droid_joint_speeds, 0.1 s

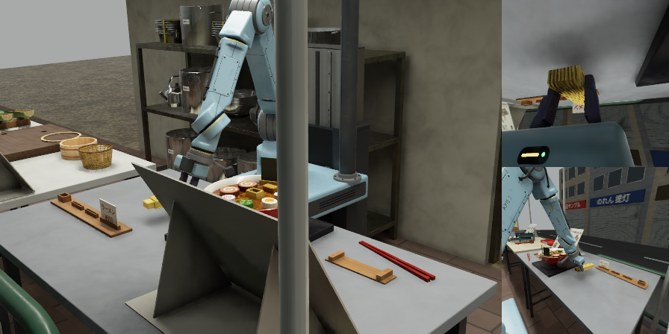R joints -28 26 -9 123 -39 16 54, 517 130 53, 38 -8 -92, 9 99 -5, 35. Torso joints 450. Base. Camera 1310 1266 540, -64 -71 -29, -74 67 -3

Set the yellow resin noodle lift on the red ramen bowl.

[-0.31, -0.19, -0.03, -0.20, -0.66, 0.92, -0.86, 0.75, 0.000, 0.000, 0.000, 0.00]
